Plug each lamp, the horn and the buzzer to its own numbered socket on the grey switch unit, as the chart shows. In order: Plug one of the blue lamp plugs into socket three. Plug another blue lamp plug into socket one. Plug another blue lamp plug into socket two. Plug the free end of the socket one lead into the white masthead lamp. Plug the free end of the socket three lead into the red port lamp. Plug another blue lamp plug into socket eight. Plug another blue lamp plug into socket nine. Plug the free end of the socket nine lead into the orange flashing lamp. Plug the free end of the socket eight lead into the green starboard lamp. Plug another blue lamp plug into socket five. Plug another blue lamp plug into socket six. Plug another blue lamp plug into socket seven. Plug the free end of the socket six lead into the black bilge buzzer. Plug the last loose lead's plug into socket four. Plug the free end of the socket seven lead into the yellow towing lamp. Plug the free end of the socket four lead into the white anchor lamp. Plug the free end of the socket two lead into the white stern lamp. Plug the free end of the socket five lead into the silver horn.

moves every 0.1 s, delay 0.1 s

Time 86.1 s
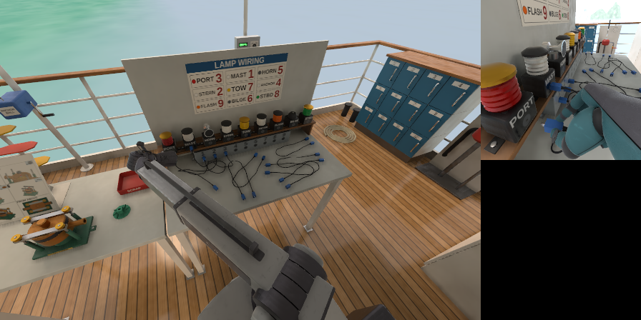C545 R407668428478578559594500535000t515538621i517562622m507532570r492529564l483531556e413631370

R493502512502509500500
R494501512502508500500
R495501511501505500500
R497500509
R499500507
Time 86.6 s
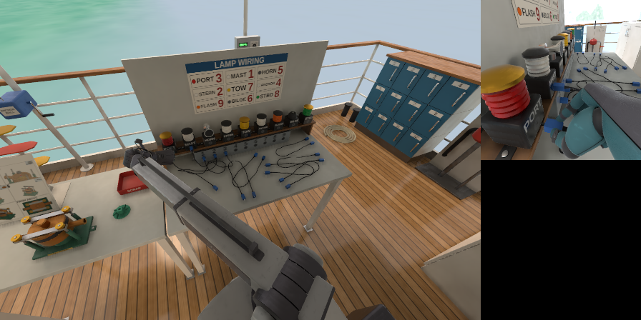C545 R403669433485576564597500523000t515538621i517562622m507532570r492529564l483531556e404633377

R499500506500500501500
R499500505
hold
R500500504
hold
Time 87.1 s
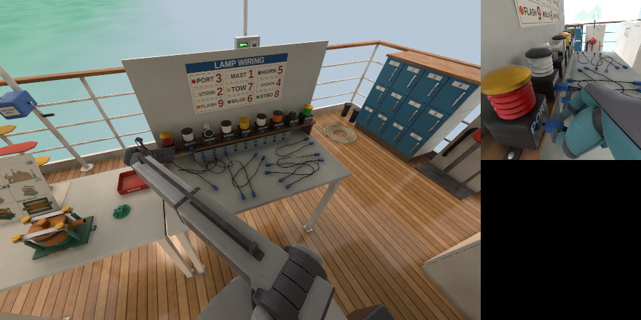C545 R403669435485576564597500522000t515538621i516562622m507532570r492529564l483531556e403633379

hold
hold
R499500503
R498500504
R497501505
